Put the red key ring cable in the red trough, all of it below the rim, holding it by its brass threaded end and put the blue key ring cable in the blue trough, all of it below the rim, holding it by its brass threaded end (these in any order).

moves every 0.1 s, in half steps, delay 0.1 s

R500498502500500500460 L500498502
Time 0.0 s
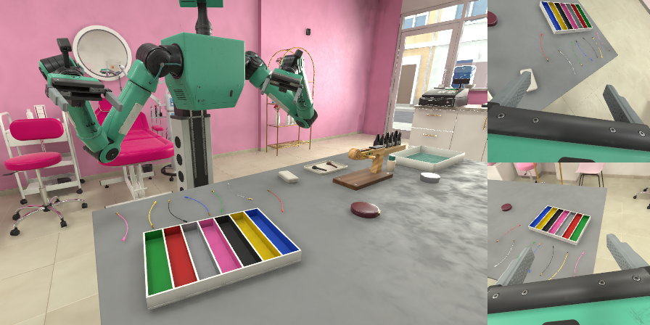C517 R408512397569543443440491420110e354557490 L526512480464558427407471523110e578541582

R508500505500500500460
R517506508502502502460
R541518514504506504460
R570532521507508507473
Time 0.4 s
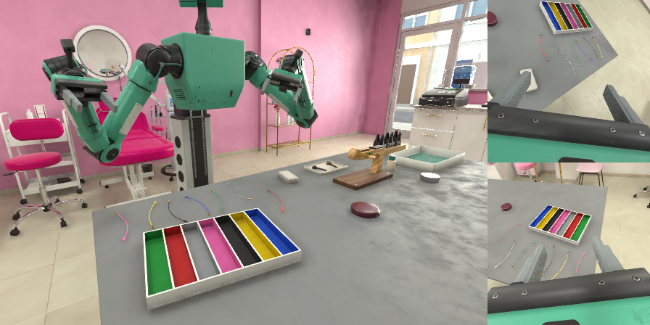C517 R412514398568545442439491421047e355558490 L526512480464558427407471523110e578541582

R594542529511510507500
R607546533513512509500
R611550533513514509500e542520478
R611550533513514509500
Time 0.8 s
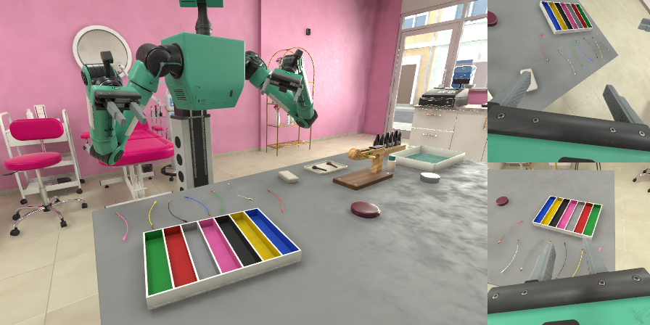C517 R433525403559555441433493426042e361561488 L526512480464558427407471523110e578541582

R611550533513514507500
R611550533513514507500
R603546532513512507500
R592540529511510507500
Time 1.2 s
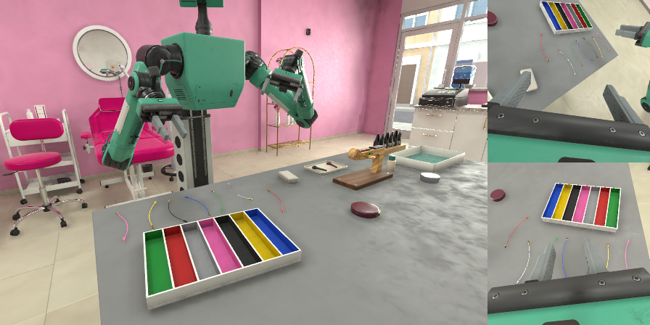C517 R456536409549564441426496433042e376566482 L526512480464558427407471523110e578541582

R584536526512508505500e548504457
R578532524510508503500e479458402
R568530523510506505500e438414353
R558530520510506505500e453398347
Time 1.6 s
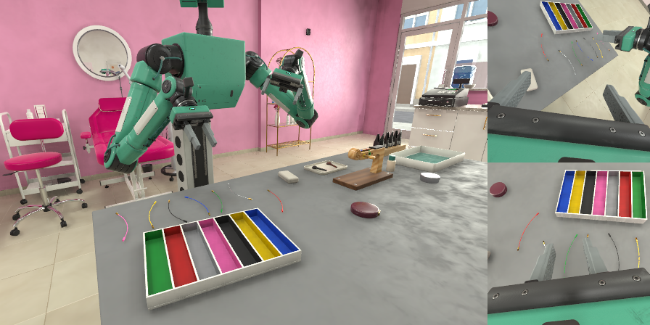C517 R473543414543569442421497438042e376559464 L526512480464558427407471523110e578541582

R562532520510506503500e497410367
R580540526512508505500e546428382
R597546534516510506500e590450402
R607550535517512508500e619474431
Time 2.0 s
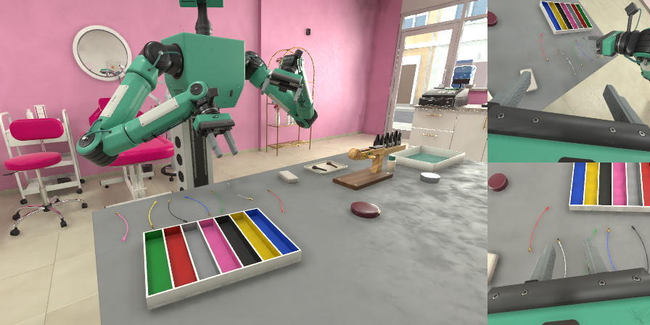C517 R488551418536575444417498444042e383545439 L526512480464558427407471523110e578541582

R609552535517512508500e630494462
R601554534514510505500e618502483
R587558531512508503500e595504493
R562562522508506503500e561498494 L498498504
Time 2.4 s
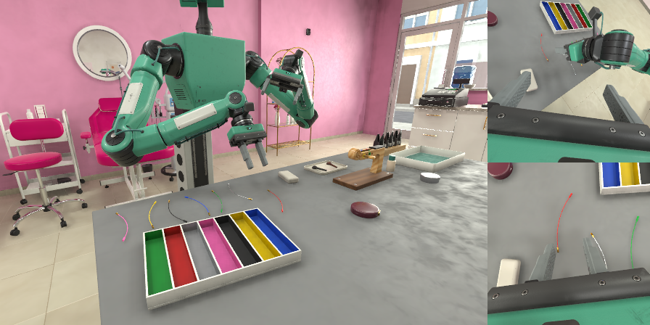C517 R509564424528581449413499451042e407544434 L526512480463558427407471523110e578541582

R539562514e533492493
R518548506502500500500e511490493
R506528505e503494494
R500510502e500496496
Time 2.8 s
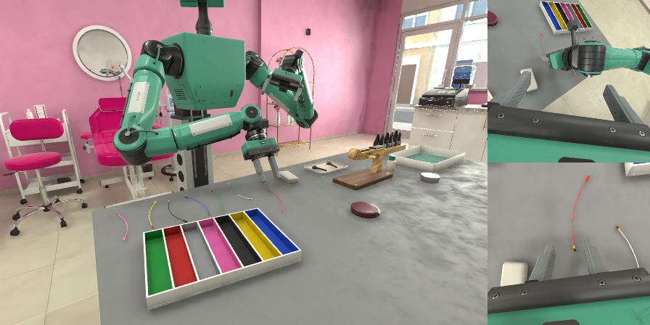C517 R515574426526583450412499453042e412543433 L526512480463558427407471523110e578541582

R500502502
hold
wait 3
R498496502
hold
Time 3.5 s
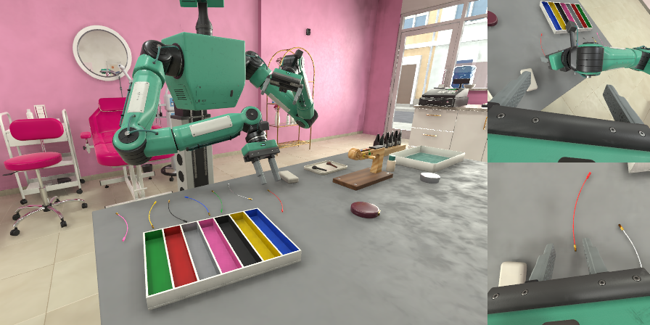C517 R515574426526583450412500453042e412543433 L526512480463558427407471523110e578541582

R498496502
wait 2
R498498500500500500476
R498502498e499494494
R496506496500502498500e497488490
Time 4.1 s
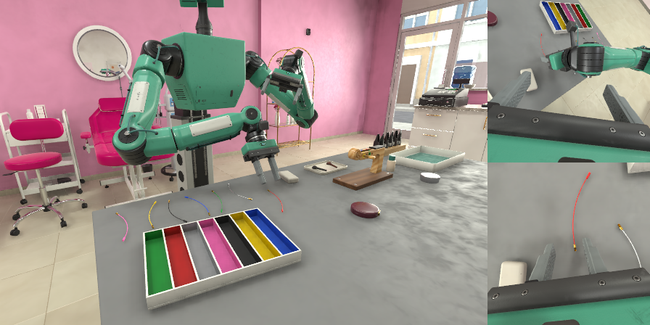C517 R515574426526583450412500453030e411542432 L526512480463558427407471523110e578541582

R495508493e497484486
R495506493e497486488
R496506496502502500500e499492492
R496506496
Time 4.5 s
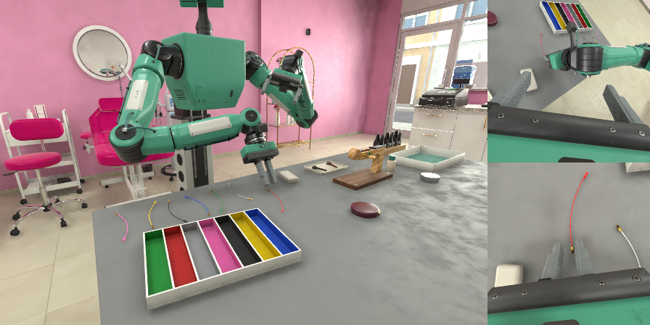C517 R514576424526583450411500453018e410540430 L526512480463558427407471523110e578541582

R496508496
R496508498
R498508498
R500508500
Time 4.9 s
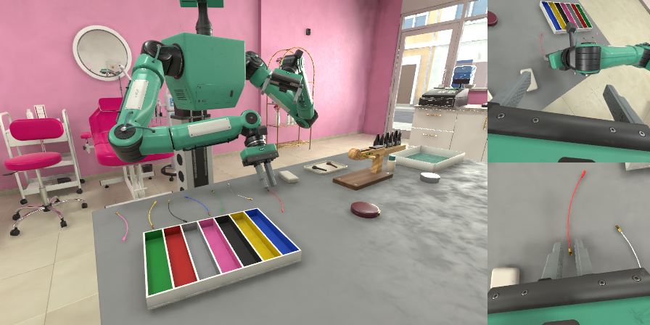C517 R513578423526583451411501454018e410540430 L526512480463558427407471523110e578541582

R500510502
R500510502
R498510502
R498510502
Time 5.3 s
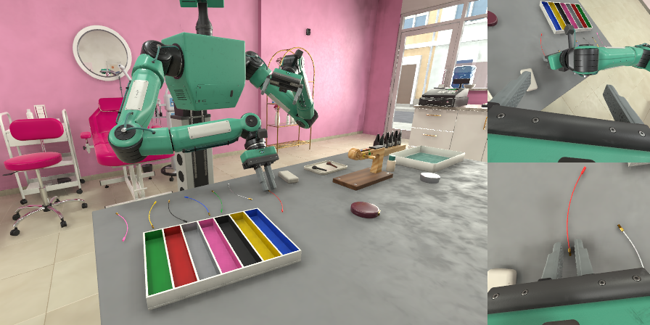C517 R514580423526583450411501454018e410540431 L526512480463558427407471523110e578541582

R498498502
hold
hold
hold
